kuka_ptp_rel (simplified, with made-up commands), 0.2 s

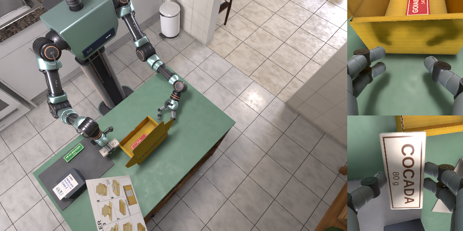R joints 16 30 106 31 -109 13, 510 -373 112, 20 -1 -98, 98 -9 20, 45, tips 0 -32 146, 12 31 147, -12 30 146. L joints 34 -8 52 52 -77 -7, 614 -38 45, 12 -85 -52, -99 -4 -16, 50, tips 0 34 146, 12 -33 146, -12 -34 147. Torso joints 795. Base. Camera 1003 -370 1251, -27 30 -91, 76 65 -1

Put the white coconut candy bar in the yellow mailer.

R: PTP_REL {A1 3.24, A2 -8.66, A3 -1.95, A4 -8.97, A5 -1.34, A6 -3.75}
R: GRIP(30.7)
L: PTP_REL {A1 -0.03, A2 -0.03, A3 0.06, A4 -0.05, A5 0.00, A6 0.03}
